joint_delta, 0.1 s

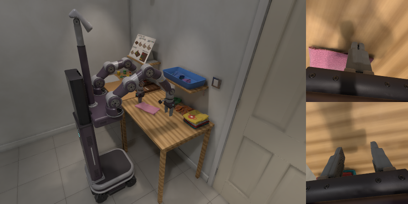R joints 11 49 -3 94 1 39 -11, 514 -272 118, 1 0 -100, -1 100 0, 56. L joints -2 46 25 85 -7 26 -63, 477 185 16, -2 5 -100, 94 33 0, 2. Torso joints 679. Base. Camera -288 -1237 951, 48 72 -50, 84 -54 2

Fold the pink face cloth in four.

R500500500499500501500500 L504509496490499505497504
